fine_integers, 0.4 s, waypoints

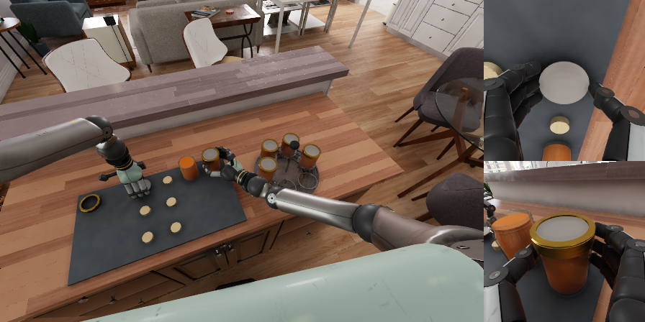R 638 10 78, 76 64 -13, 65 -76 0, 63, tips 0 -41 145, 23 41 147, 0 40 147, -23 40 147. L 596 302 35, 0 0 -100, 99 17 0, 64, tips 0 41 145, 23 -38 147, 0 -40 147, -23 -38 146. Base. Camera 129 -13 739, 58 -12 -80, -19 -98 0
63771,1020,7798,-19488,-7100,-17026,6331,0,-4065,14477,2303,4104,14672,0,4036,14668,-2303,4045,14658,59560,30229,3462,-20199,-24006,37,6374,0,4109,14500,2303,-3804,14671,0,-4035,14671,-2303,-3767,14649,0,0,0

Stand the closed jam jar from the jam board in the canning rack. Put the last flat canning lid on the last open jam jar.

63096,729,9268,-19485,-7105,-17026,4766,0,-1045,13676,2303,2196,14372,0,2131,14368,-2303,2239,14358,60269,26393,7993,-20206,-24013,38,4895,0,3838,14496,2303,-3697,14672,0,-3803,14667,-2303,-3749,14646,4,8,2
